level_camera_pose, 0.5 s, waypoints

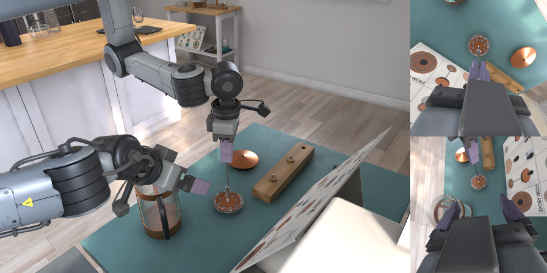R -68 422 507, 43 71 57, 80 0 -60, 94. L 31 464 640, 0 100 0, 24 0 97, 5. Base. Camera 636, -3 53 85, 100 6 0
R483606377543571557580500440094 L508616410500600500524500597005 B500500500

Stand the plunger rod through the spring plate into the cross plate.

L508617410500600501524499597000
